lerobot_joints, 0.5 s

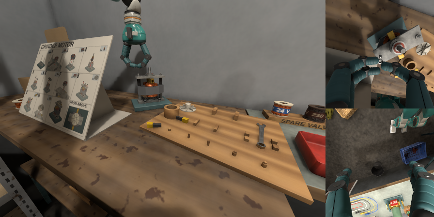R joints 78 111 -53 131 113 -88 -47, 304 -357 195, 0 0 -100, 0 100 0, 126, tips 0 -75 146, 12 74 147, -12 74 147. L joints 108 94 -100 87 -72 84 -47, 455 488 169, 0 0 -100, 53 -85 0, 2, tips 0 11 131, 12 -10 131, -12 -6 129. Torso joints 471. Base. Head 44 23. Camera 174 65 199, 66 65 -38, 70 -71 0
{"right_j1.pos": 78.4, "right_j2.pos": 110.6, "right_j3.pos": -53.3, "right_j4.pos": 131.2, "right_j5.pos": 112.9, "right_j6.pos": -88.3, "right_j7.pos": -46.7, "right_grip.pos": 100, "right_thumb_x.pos": 0.0, "right_thumb_y.pos": -74.9, "right_thumb_z.pos": 145.6, "right_index_x.pos": 11.5, "right_index_y.pos": 73.6, "right_index_z.pos": 146.7, "right_middle_x.pos": -11.5, "right_middle_y.pos": 73.6, "right_middle_z.pos": 146.7, "left_j1.pos": 108.4, "left_j2.pos": 94.2, "left_j3.pos": -99.8, "left_j4.pos": 86.7, "left_j5.pos": -71.6, "left_j6.pos": 84.1, "left_j7.pos": -46.6, "left_grip.pos": 1, "left_thumb_x.pos": 0.0, "left_thumb_y.pos": 10.9, "left_thumb_z.pos": 130.5, "left_index_x.pos": 11.5, "left_index_y.pos": -9.9, "left_index_z.pos": 130.6, "left_middle_x.pos": -11.5, "left_middle_y.pos": -5.6, "left_middle_z.pos": 128.9, "t1.pos": 471.3, "forward.pos": 0.0, "left.pos": 0.0, "turn_left.pos": 0.0, "pan.pos": 44.4, "tilt.pos": 22.6}

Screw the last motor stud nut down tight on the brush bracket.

{"right_j1.pos": 78.4, "right_j2.pos": 110.6, "right_j3.pos": -53.3, "right_j4.pos": 131.1, "right_j5.pos": 112.9, "right_j6.pos": -88.3, "right_j7.pos": -46.7, "right_grip.pos": 100, "right_thumb_x.pos": 0.0, "right_thumb_y.pos": -74.9, "right_thumb_z.pos": 145.6, "right_index_x.pos": 11.5, "right_index_y.pos": 73.6, "right_index_z.pos": 146.7, "right_middle_x.pos": -11.5, "right_middle_y.pos": 73.6, "right_middle_z.pos": 146.7, "left_j1.pos": 107.2, "left_j2.pos": 94.2, "left_j3.pos": -100.0, "left_j4.pos": 87.6, "left_j5.pos": -71.8, "left_j6.pos": 82.4, "left_j7.pos": -46.2, "left_grip.pos": 0, "left_thumb_x.pos": 0.0, "left_thumb_y.pos": 5.9, "left_thumb_z.pos": 127.5, "left_index_x.pos": 11.5, "left_index_y.pos": -4.9, "left_index_z.pos": 128.6, "left_middle_x.pos": -11.5, "left_middle_y.pos": -5.7, "left_middle_z.pos": 129.5, "t1.pos": 471.3, "forward.pos": 0.0, "left.pos": 0.0, "turn_left.pos": 0.0, "pan.pos": 44.4, "tilt.pos": 22.6}
